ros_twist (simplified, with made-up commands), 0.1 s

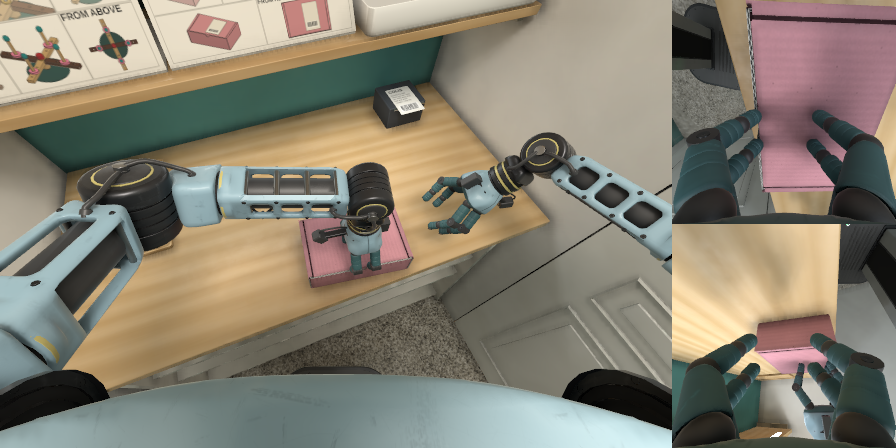R 464 -221 106, -1 61 -79, -100 -1 0, 54, tips 19 -35 131, 19 35 131, -19 35 132, -19 -36 131. L 383 -49 79, 3 0 -100, 98 22 3, 52, tips 19 37 131, 19 -31 131, -19 -32 131, -19 34 131. Base. Head 0 60. Camera 121 -2 648, 50 0 -86, 0 -100 0

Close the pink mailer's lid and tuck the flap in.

right_twist: {linear: {x: 0.000, y: 0.000, z: 0.000}, angular: {x: 0.00, y: 0.00, z: 0.00}}
right_gripper: {position: 0.055}
right_thumb: {thumb_x: 0.000, thumb_y: 0.000, thumb_z: 0.000}
right_index: {index_x: 0.000, index_y: 0.000, index_z: 0.000}
right_middle: {middle_x: 0.000, middle_y: 0.000, middle_z: 0.000}
right_ring: {ring_x: 0.000, ring_y: 0.000, ring_z: 0.000}
left_twist: {linear: {x: 0.002, y: 0.009, z: -0.019}, angular: {x: 0.00, y: 0.00, z: 0.00}}
left_gripper: {position: 0.061}
left_thumb: {thumb_x: 0.000, thumb_y: 0.101, thumb_z: 0.010}
left_index: {index_x: 0.000, index_y: -0.126, index_z: 0.013}
left_middle: {middle_x: 0.000, middle_y: -0.123, middle_z: 0.014}
left_ring: {ring_x: 0.000, ring_y: 0.116, ring_z: 0.011}
cmd_vel: {linear: {x: 0.000, y: 0.000}, angular: {z: 0.00}}
head: {pan: 0.00, tilt: 0.00}
